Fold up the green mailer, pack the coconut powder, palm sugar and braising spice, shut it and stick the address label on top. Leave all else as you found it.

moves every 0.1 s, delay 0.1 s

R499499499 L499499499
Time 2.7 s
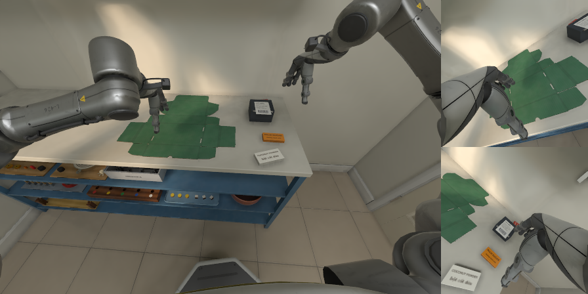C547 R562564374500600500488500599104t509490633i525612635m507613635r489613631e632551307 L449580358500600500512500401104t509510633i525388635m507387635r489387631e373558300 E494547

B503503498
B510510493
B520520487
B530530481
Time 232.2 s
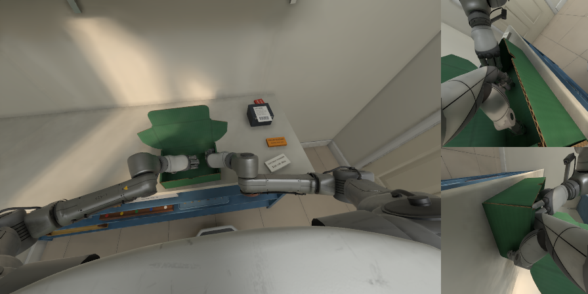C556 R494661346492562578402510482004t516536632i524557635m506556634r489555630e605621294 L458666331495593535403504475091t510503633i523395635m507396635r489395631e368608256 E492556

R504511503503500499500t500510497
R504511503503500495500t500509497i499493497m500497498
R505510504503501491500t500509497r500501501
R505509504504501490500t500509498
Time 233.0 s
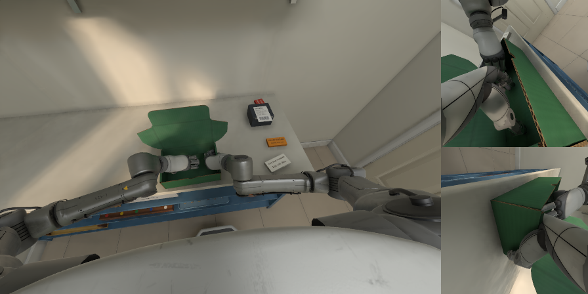C556 R494663346501557582405527482006t517537632i525561636m506558635r489557631e601621298 L458666331495593535403504475091t510503633i523395635m507396635r489395631e369608256 E492556

R506508504505503487500t500505499e486504506
R506509503505505490500t500505499e488508499
R506511503506506493500t500505499m500494498
R506512503506506495500t499504499
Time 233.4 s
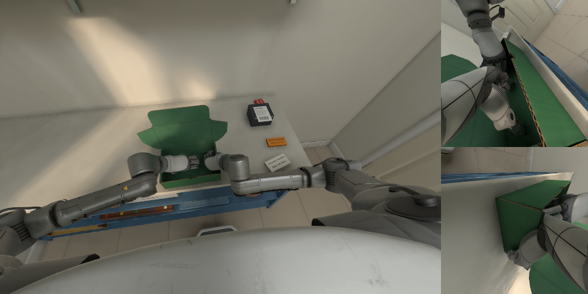C556 R495662346504554584409537480008t517538632i525565637m506560636r489556631e599619302 L458666331495593535403504475091t510503633i523395635m507396635r489395631e368608256 E492556

R505513503507507495500t499504499
Rt499504499
Rt500505499
Rt500505499
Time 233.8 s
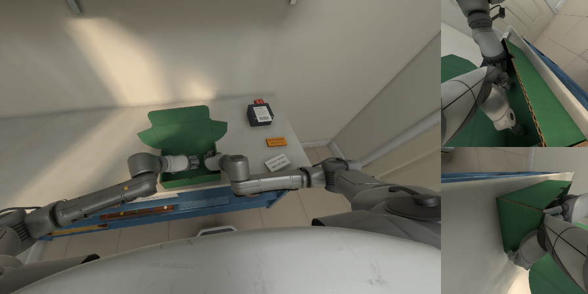C556 R494663347504554584410538480009t517538632i525565637m506560636r489556631e599619303 L458667331495593535403505475092t510503633i523395635m507396635r489395631e368608256 E492556

R506513503t500505499
Rt500505499
R505512503506507496500t500505499
R504510503505507496500t500505499
R503509503504507495500t500505499
R502507503503506495500t500505499
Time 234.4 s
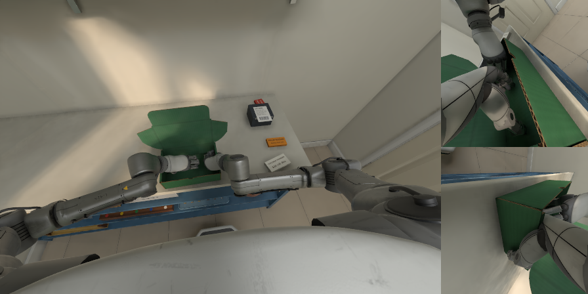C556 R494663346504555584409537480009t517538632i525565637m506560636r489556631e599619303 L458667331495593535403505475091t510503633i523395635m507396635r489395631e368608256 E492556

R502508503504506495500t500505499
R502509503506507495500t500505499
R502511503506507495500t500505499
R502512503506507495500t500505499
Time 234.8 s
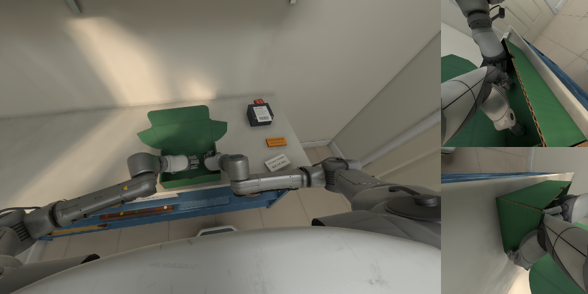C556 R494663346504554584410538480008t517538632i525565637m507560636r489556631e598619302 L458667331495593535403505475092t510504633i523396635m507396635r489395631e368608256 E492556

R502514502508507495500t500505499
R502515502t500505499
R503515502508507496500t500505499
Rt500505499
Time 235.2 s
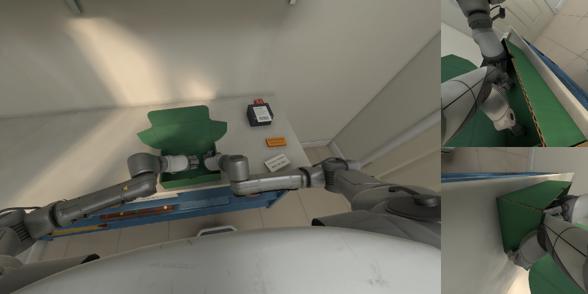C556 R494663347504554584410538480008t517537632i525565637m507559636r489556631e598619303 L457667331495593535403505475092t510504633i523396635m507396635r489395631e368608256 E492556

Rt500505499i499487496
Rt500505499
Rt500505499
Rt500505499
Rt500505499
Rt500505499
R503514503t500504499i499490497m500496498
R504512503507507496500t500501500i500497499m500499499
R505509504504507496500t500499500i500501500m500501500
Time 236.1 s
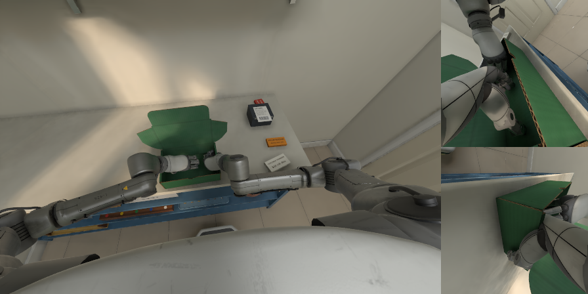C556 R494663346504554584410538480009t517537632i525565637m507559636r489556631e598619303 L458667331495593535403505475092t510504633i523396635m507396635r489395631e368608256 E492556

R506506504502507497500r500501500
R506502505501506499500t500499500r500502500
R506499505500504500500t500499500i500498499m500499499r500502500
R507497505498503500500t500497500i500499499m500500499r500504500
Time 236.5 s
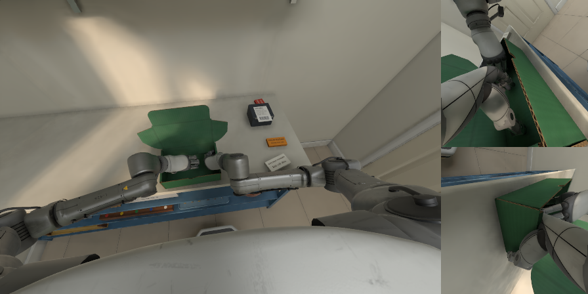C556 R496663346507557582409537482015t516535632i525570638m507564637r489558631e599619303 L458666331495593535403504475091t510503633i523395635m507396635r489395631e369608256 E492556

R506497504t498491501i499503498m500505499r500505500
R504498503500502500500t499495501i499499497m500502498r500507500
R499493500499502507500t499494501i499500497m499505497r500511500
R495487498497501513500t499495501m499506498r500514500
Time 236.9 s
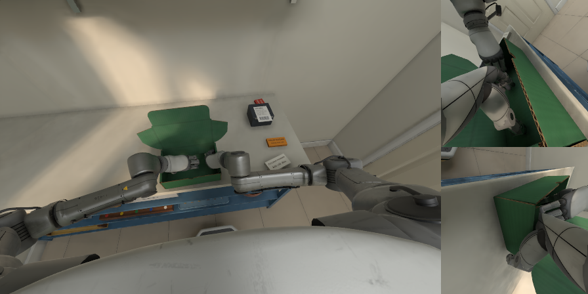C556 R497662347508559580408536482028t515529633i525575636m507570636r489565631e599618303 L458666330495594535403504475091t510503633i523395635m507396635r489395631e368608255 E492556

R495484496491502511500t499496501m500505500r500508500
R498485497485504505500t500499501i500498499m500501501r500502500
R499485497482504500500
R500485496481504499500t500502500i500497500
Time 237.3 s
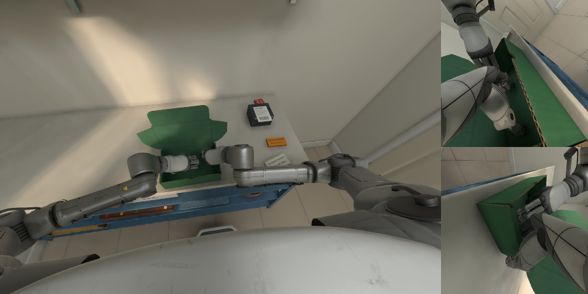C556 R495656345503571570404522482034t514525634i525575634m506575635r489575631e601616303 L458667331495593535403505475092t510504633i523395635m507396635r489395631e368608255 E492556

R501484495480504500500t500502500
R502484495480504500500t500502500
R502485495480504499500t500502500i500497500
R502486495481504498500
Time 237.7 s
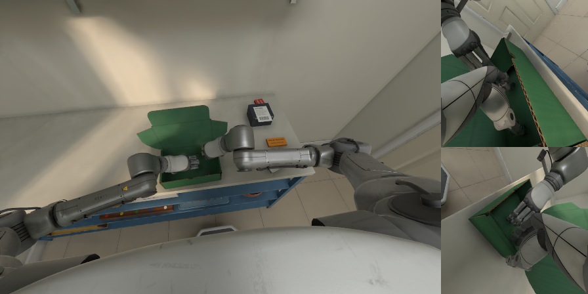C556 R495650342507588548403518482031t515527634i525574635m506574635r489575631e601607313 L458666330495593535403505475092t510504633i523395635m507396635r489395631e368608255 E492556

R502486495481503498500
R503487495480503499500t500501500m500499500r500499500
R503488496480503499500t501504500i500498501m500496500r500496500
R503489496481503499500i500498501m500496500r500496500
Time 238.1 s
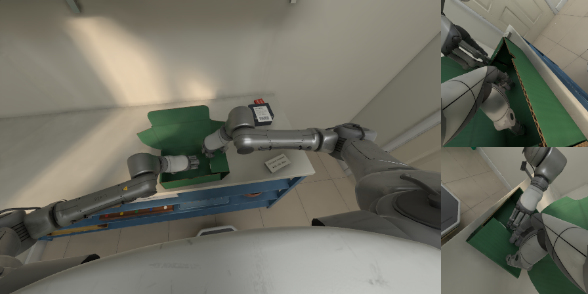C556 R496645339511597522403515482028t515528634i525572635m506573635r489574631e600599320 L458666330495593535403505475092t510504633i523395635m507396635r489395631e368608255 E492556

R501493497488502499500t501504500i500496500m500496500r500496500
Rt501504500i500495500m500496500r500496500
R499501499i500495500m500496500r500496500
R499502499t501503500i500495500m500496500r500496500
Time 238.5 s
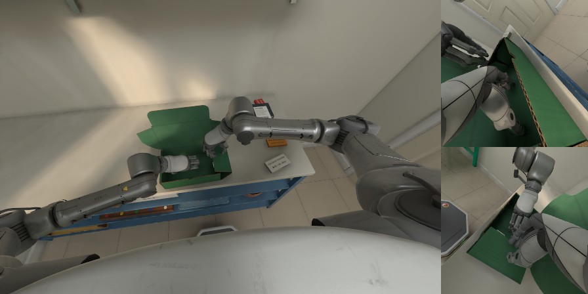C556 R497643337513599508403514482017t516534634i525567635m506568635r489568631e600594323 L458666330495593535403505475092t510504633i523395635m507396635r489395631e368608255 E492556

Rt501503500i500495500m500496500r500496500
R499502500t501503500i500495500m500496500r500496500
Rt501503500i500495500m500495500r500496500
R499501500t501503500i500494500m500495500r500496500
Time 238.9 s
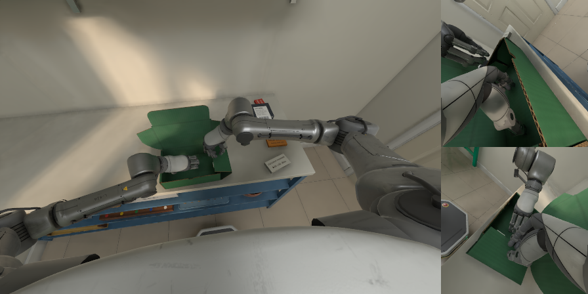C556 R496643337513599508403514482008t516537634i525560636m506563635r489563631e599595323 L458666330495593535403505475092t510504633i523395635m507396635r489395631e368608255 E492556

Rt501503500m500495500r500495500
Rt501503500m500495500r500495500
Rt501503500r500495500
Rt501503501i500499500r500497500
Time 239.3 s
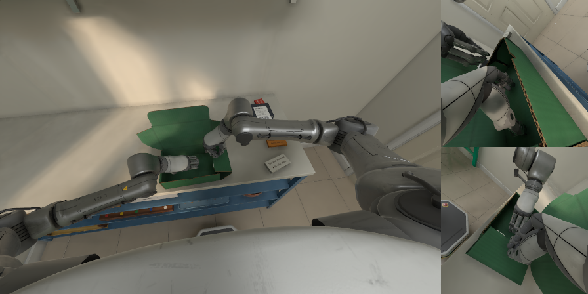C556 R496644337513599508403514482000t517541634i525555636m506556635r489557631e599595323 L458666330495593535403505475092t510504633i523395635m507396635r489395631e368608255 E492556

R500499500501500500500t500499501i500505500m500505500r500504500
R499495502507499502500t499495500i500509500m500509500r500508500
R499490504514498504500t499492499i500510499m500511500r500508500
R499487505518498504500t498490499i500511500m500511500r500509500
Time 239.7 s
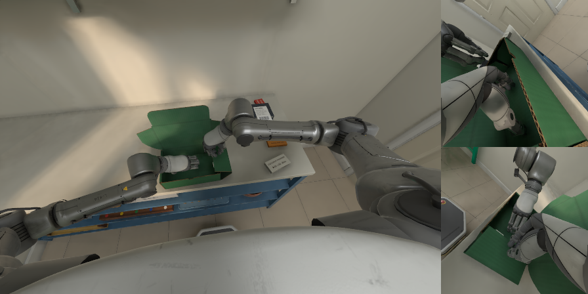C556 R496642338511598514402513482006t517539635i525562636m506562635r489561631e600595323 L458666330495594535403505475092t510504633i523395635m507396635r489395631e368608255 E492556

R498487504519498504500t498489500i500511500m500510500r500509500
R498490502519497505500t498489500i500511500m500510500r500510500
R499493500519497505500t498489500i500511500m500511500r500511500
R501498496519498504500t498489500i500511500m500511500r500511500
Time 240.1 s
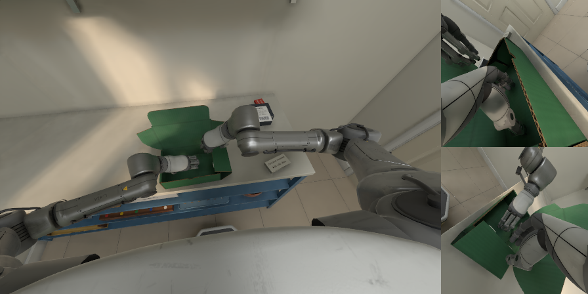C556 R495637341503592540402511482033t515526634i525576635m506575635r489573631e602598319 L458666330495593535403505475092t510504633i523395635m507396635r489395631e368608255 E492556

R501503492519498504500t498489500i500511500m500511500r500512500
R501509486519498504500t498490500i500510500m500510500r500513500
R502513481519498504500t498490500i500510500m500510500r500513500
R503516478520498503500t498489500i500510500m500511500r500512500
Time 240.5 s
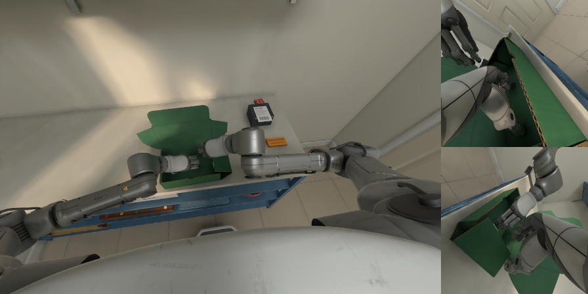C556 R495638338497578563402510482061t512512634i525590635m506590635r489590631e605608309 L458666330495593535403505475092t510504633i523395635m507396635r489395631e368608255 E492556

R503517478519498503500t498489500i500511500m500511500r500511500
R502512485512498502500t498489499i500511500m500511500r500510500
R501506493t498490499i500508500m500510500r500510500
Rt498490499i500509500m500510500r500510500
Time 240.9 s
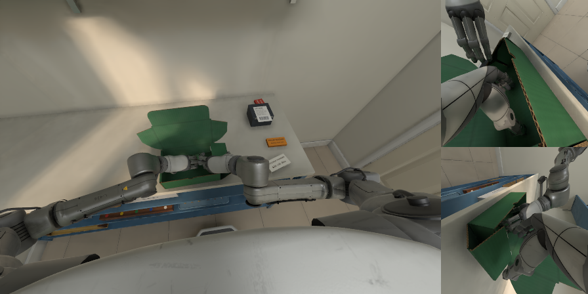C556 R496643331492563578402510482090t510498634i525604636m506604635r489604631e608619293 L458667331495593535403505475092t510504633i523395635m507396635r489395631e368608255 E492556

Rr500507500
Ri500504500m500504500
R500500501500500501500t501504500i500497500m500498500r500498500
R503501504497500506500t501508501i500493501m500493500r500494500
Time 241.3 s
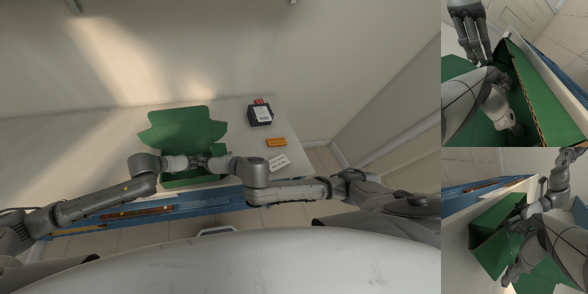C556 R496643331492563577402510482104t509490633i525612635m506612635r489613632e608620292 L458667331495593535403505475092t510504633i523395635m507396635r489395631e368608255 E492556

R505502507494499512500t502510501i500491500m500490500r500491500
R508503510493499516500t501505500m500490500r500490500
R508504511493499516500t501503500i500498498m500495500r500496500
R509504510493499516500t501503500i500502499m500497500r500496500
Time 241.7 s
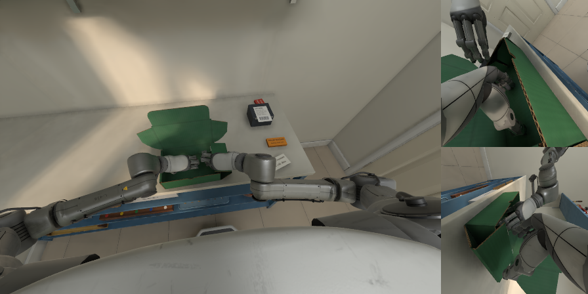C556 R497644334480566572402492481084t510500634i525600636m506601635r489602631e614618287 L458667331495593535403505475092t510504633i523395635m507396635r489395631e368608255 E492556

R509504510493499516500t500501500m501500500r500498500
R509504510493499517500t500506500i500497500m500498500
R509504511494499517500t500501500i500499500m500499500
R509505511494498516500
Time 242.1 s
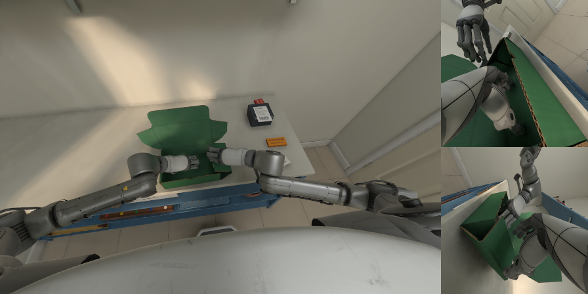C556 R500646338463567564407467481079t511504634i525600636m507599635r489600631e621616280 L458667331495593535403505475092t510504633i523395635m507396635r489395631e368608255 E492556

R509505511493498516500i500499500
R509505511493499516500
R507507509494500515500
R497513506496500510500
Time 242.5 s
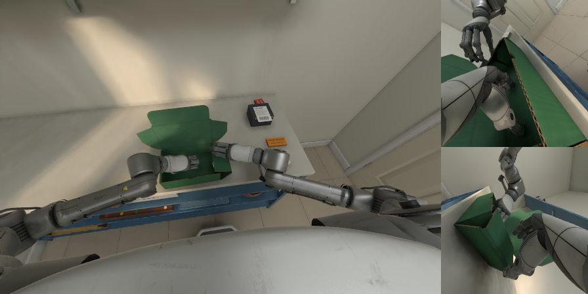C556 R503648342447563557418445484079t511503634i525599636m506599635r489599631e623616275 L458667331495593535403505475092t510504633i523395635m507396635r489395631e368608255 E492556

R486517502498500506500
R481508499
R482495497
R484488497
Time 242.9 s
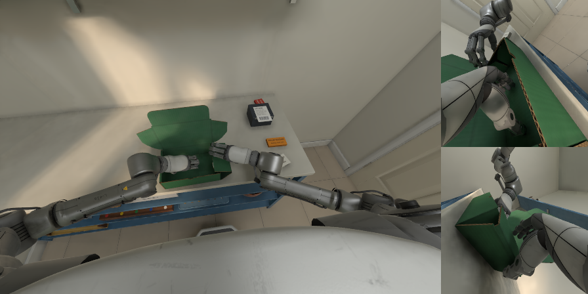C556 R498652343442560555423438486079t511503634i525599636m506599635r489599631e618621273 L458667331495593535403505475092t510504633i523395635m507396635r489395631e368608255 E492556

R484489497
R482491496t500501500
R482493496500499499500t500499500m500498500r500499500
R489497499500500496500i500496500m500495500r500495500
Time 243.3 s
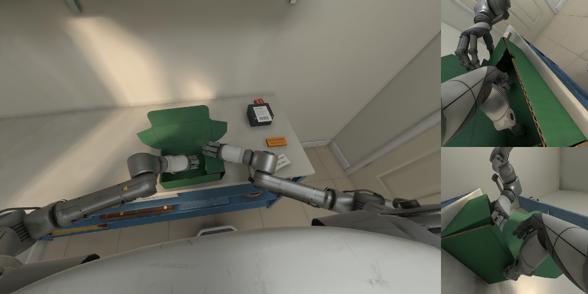C556 R491648342442560555422439486081t511501634i525599636m506599635r489599631e614624274 L458667331495593535403505475092t510504633i523396635m507396635r489395631e368608255 E492556

R496502502501500492500i500492500m500492500r500492500
R501504503502500489500t500501500i500490500m500490500r500490500
R502505503502500488500i500490500m500489500r500490500
R501505503502500488500i500495500m500495500r500495500
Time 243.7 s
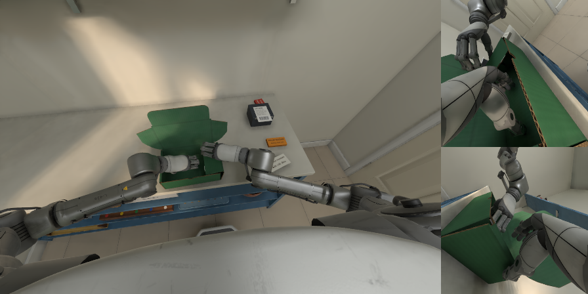C556 R490649342450566556416449485073t510500634i525589636m506588635r489589631e613623279 L458667331495593535403505475092t510504633i523395635m507396635r489395631e368608255 E492556

R500505503502500488500i500496500m500495500r500495500
R500504503502500488500t500504501m500499500r500495500
R500504502502499489500t501514501i500494499m500497499r500495500
R500505502501499491500t501525500i499489498m500495499
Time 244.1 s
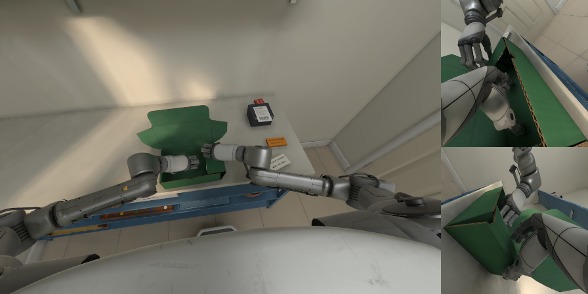C556 R491651344462571559408464483066t511502634i525584636m506583635r489582632e613619287 L458667331495593535403505475092t510504633i523395635m507396635r489395631e368608255 E492556

R500507502501500494500t501532498i499484497m500493498
R500509501t501527498i499481497r500499500
R499512501500500498500t501527497i499476496m500494499r500497500
R499514501t500526496i499474495m500495500r500495500
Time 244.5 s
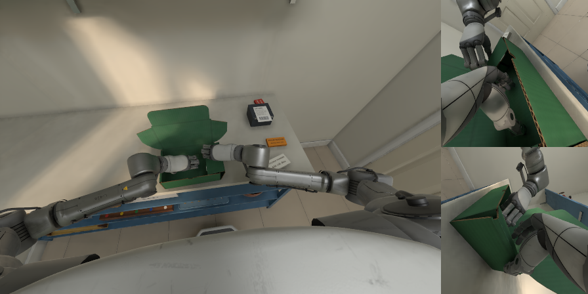C556 R491653344466573560406471482055t512510635i524587636m506576633r489580632e612617291 L458667331495593535403505475092t510504633i523395635m507396635r489395631e368608255 E492556

R499516501499500498500t502529495i499477496
R500517502501501495500t501528496r500497500
R500518502503502493500t501528496i500477496
R501519503503502491500t501527496
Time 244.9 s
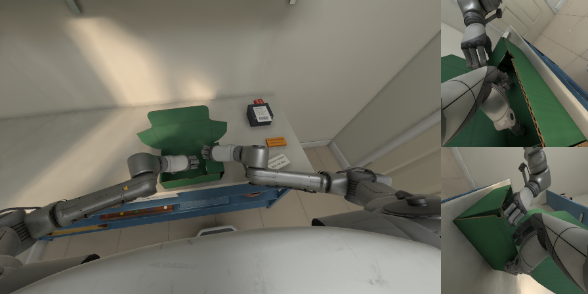C556 R491654345467572562406473481053t512512634i523587635m506574633r489575632e612617292 L457667331495593536403505475092t510504633i522396635m507396635r489395631e368608256 E492556

R501520504503502490500t501527496m501497500
R502522504504502489500t501527496
R502523505504503488500t501527495
R503524506504503486500t501527496
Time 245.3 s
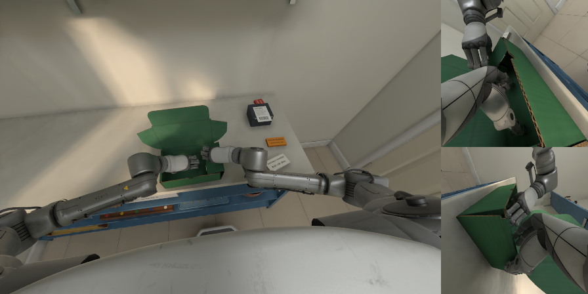C556 R491654345471568567404480479053t512513634i521588635m505574633r489575632e611619291 L457667332495593536403504475092t510504633i522395635m507396635r489395631e368608256 E492556

R503525506504503485500t502529495i502471496m501493500
R505527507504503485500t502529494i503471496r500497500
R506528508504504485500t502529494
R507530510503504484500t502529494
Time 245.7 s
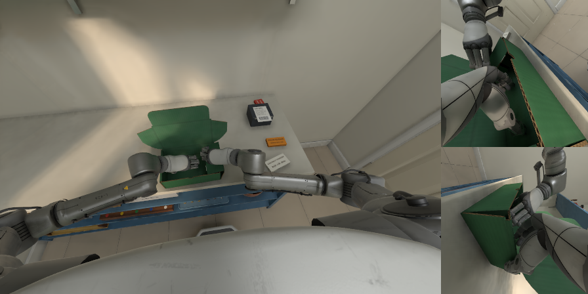C556 R491654345476565572403488478053t512513634i518589634m504575633r489573632e609620292 L457667332495593536403504475092t510503633i522395635m507396635r489395631e368609257 E492556

R507532511503504482500t502529494
R508534512503504481500t502528494m503492499
R499502504498500501500t502528495 L499502504499500500500
Rt502528495
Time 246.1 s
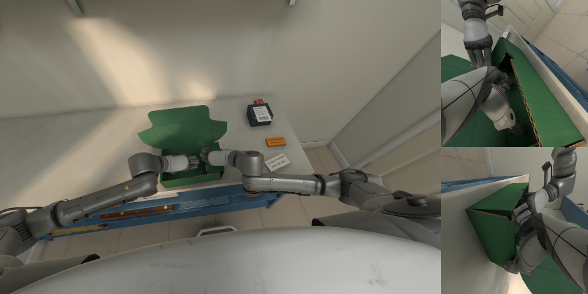C556 R491654345479562576403495478053t513514634i516591634m503575634r489572631e608620293 L457667332494593536403504475092t510503633i522394635m507396635r489395631e368609257 E492556

Rt502528495
Rt502528495m500498500
Rt502529494
Rt502523496i502474496m500500501
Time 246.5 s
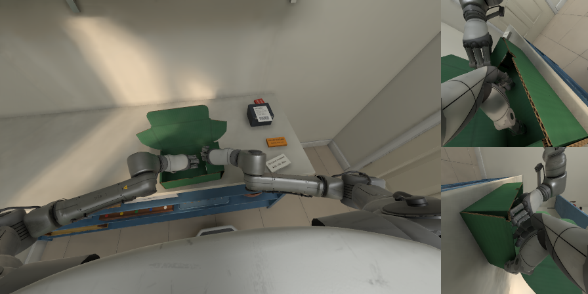C556 R491653344475563573403488478050t512513634i521589636m506571634r489572631e610620289 L457666331495593536403504475091t510502633i523395635m507396635r489395631e368608255 E492556

Rt502519498i502476497m500501501
R502504501499500499500t502516498i502478498m500502501
R504500502495500504500t502514499i502480498m501503501
R505497503492499509500t503512499i502481498
R505494503491499511500t503514498i501480497m500499499 L500503498500500500500
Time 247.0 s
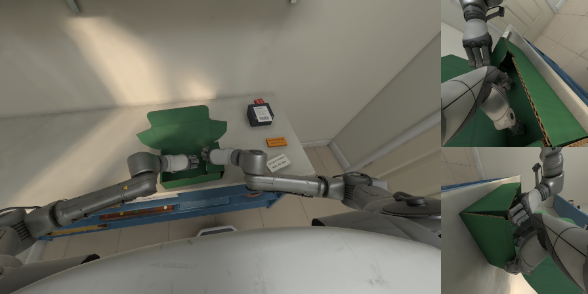C556 R492653344473564571404483478051t512513634i522589636m506572635r489572631e611620288 L458666331495593536403504475091t510502633i523394635m507396635r489395631e368608255 E492556

R505493502491499512500t501515498i500478497
R504493501491499514500t499507499i500492498
R503495501492499513500t499503500i501495500m500495500r500499500
R501495500492499512500t498497501i501500502m500496501r500495500
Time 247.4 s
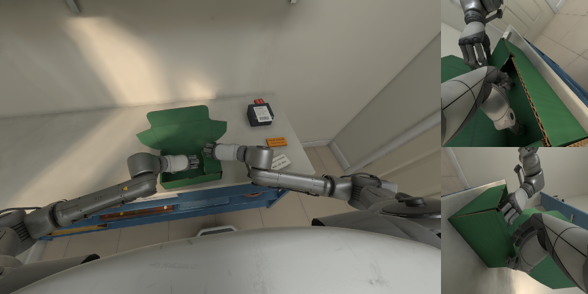C556 R493650345460567562409464481030t514524633i524569633m506571634r489572631e615618285 L458666331495593536403505475091t510503633i523395635m507396635r489395631e368608254 E492556

R497496500495499505500t499498501i501500502m500497501r500492500
R491496498499500496500t500501500i500497500m500497500r500492500
R490497498501500491500r500494500
R494498498501500494500i500497500m500497501r500496500
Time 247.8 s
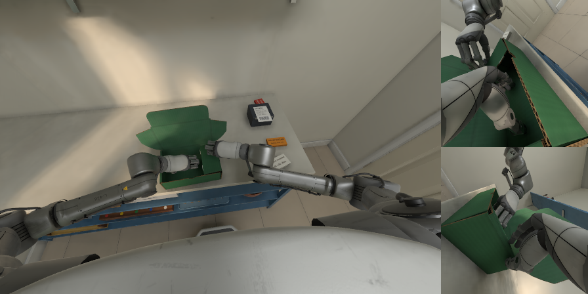C556 R491649345455569557412456483030t514521634i525568635m506567635r489564632e615618286 L458666331495593536403505475091t510503633i523395635m507396635r489395631e368608254 E492556

Rt501506500i500511501m500511501r500512500
Rt501503500i500515500m500514500r500519500
Rt500501500i500514500m500513500
Rm500507500r500510500
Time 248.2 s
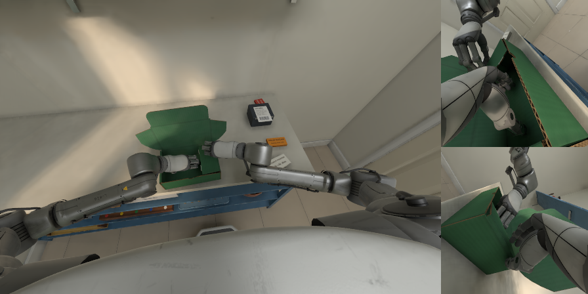C556 R490648344458571557410461482038t514520634i525575635m506574635r489573632e614617289 L458666331495593536403505475091t510503633i523396635m507396635r489395631e368608254 E492556

L500499499500500500500
hold
L500500500
hold
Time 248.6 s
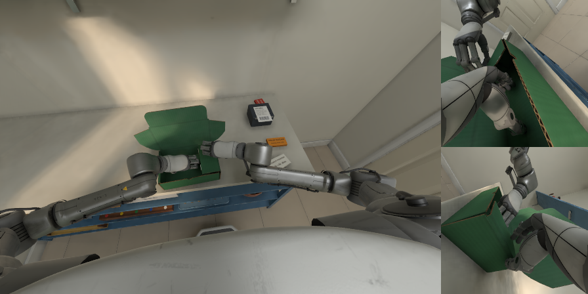C556 R490648344458571557410461482046t514520634i525582635m506581635r489582632e614617289 L458666330496593536403505475090t510502633i524396635m507396635r489395631e368608254 E492556

hold
L500502499
L500503499500500501500
hold
hold
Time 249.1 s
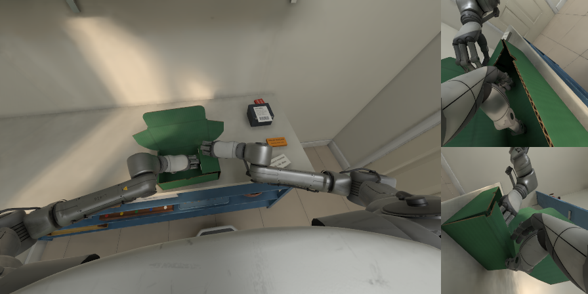C556 R490648344458571557410461482046t514520634i525582635m506581635r489582632e614617289 L458666331495593536403505475090t510502633i524396635m507396635r489395631e368608254 E492556

L499503499
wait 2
L500505499
L500507499
L499509499
R499500500t500501499 L499510499
R495503500501499497500
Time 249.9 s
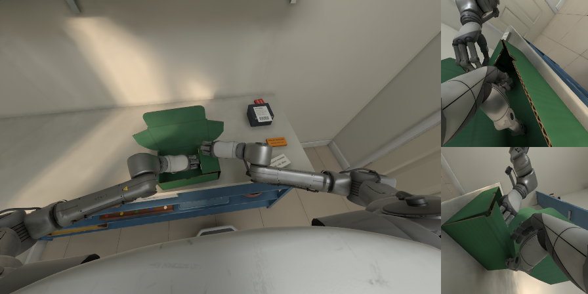C556 R490648344458570557410461482046t514520634i525582635m506581635r489582632e614617290 L458666331495593537403505476090t510503633i523396635m507396635r489395631e368608255 E492556

R492507500501498495500
R493511500501498493500t500501500
R496514500501499492500t500500501i500498500m500498500r500498500
R498516500501500494500t500499501i500499500m500495500r500494500
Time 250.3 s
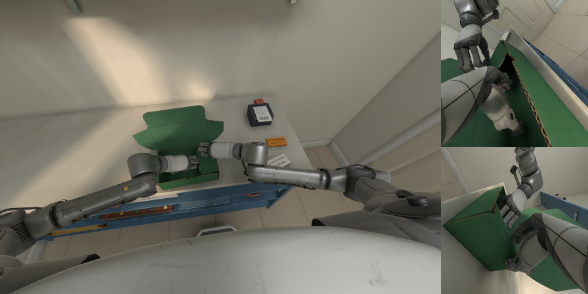C556 R488651345461572558408467480046t514520633i525582635m506581635r489582632e611616294 L458667331495593537403505476091t510503633i523396635m507396635r489395631e368608255 E492556

R499517500501500496500
R500512499502500496500i500501500m500495500r500494500
R501506500504501495500m500495500r500494500
R501504501505501494500m500495500r500494500
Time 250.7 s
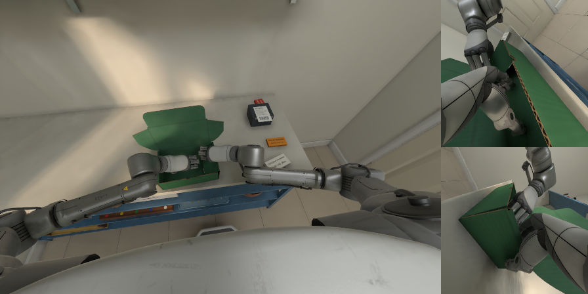C556 R488657345467573559406474479044t513518634i525582635m506576635r489576632e609617294 L458666331495593537403505476091t510503633i523396635m507396635r489395631e368608255 E492556

R501504501506501493500t500502500m501500500r500497500
R501504501506501493500t501509499i500496500m500498499r500501500
R501503501505501493500t501509499
R501503501505501493500t500508499i500495500m500497500r500500499
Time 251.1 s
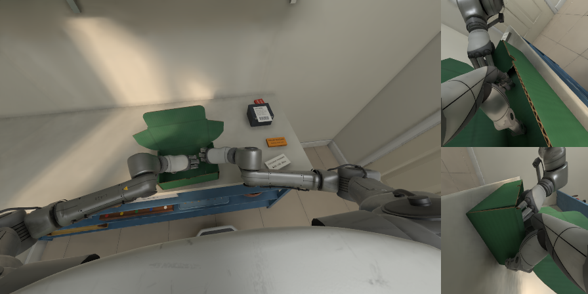C556 R488659345474571566404484479040t514522634i525582635m507574635r489571632e608618294 L458666331495593537403505476091t510503633i523396635m507396635r489395631e368608255 E492556

R501503501505500494500t500506499i500495499m500496499r500498500
R501504501505500494500t500506499i500494499m500495499r500497500
R502504502505500493500t500507499i500494499m500495499
R502504502505500493500t500507498i500495499r500498500
